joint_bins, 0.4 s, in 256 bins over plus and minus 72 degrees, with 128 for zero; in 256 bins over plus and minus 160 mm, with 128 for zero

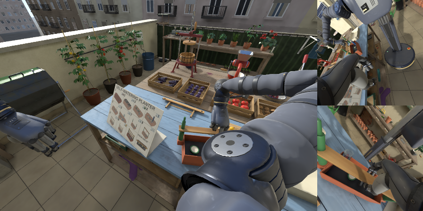R joints 54 117 -84 106 122 -89 -145, 157 -533 195, 2 -1 -100, -59 80 -2, 29, tips 15 25 125, 24 69 125, 6 69 125, -10 42 56, -22 42 51. L joints 95 18 -90 64 130 -99 -97, 523 52 315, 0 0 -100, 84 54 0, 31, tips 16 -24 125, 24 -70 126, 6 -70 125, -10 -40 66, -21 -39 59. Torso joints 764. Base. Head -46 40. Camera 109 -62 684, 53 -55 -65, -72 -69 0

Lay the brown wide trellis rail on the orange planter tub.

127 126 125 127 127 132 127 39 128 128 128 128 128 128 128 128 128 128 128 128 128 128 128 128 128 128 128 128 128 128 83 128 128 128 128 128 128 128 128 128 128 128 128 128 128 128 128 128 128 128 128 128
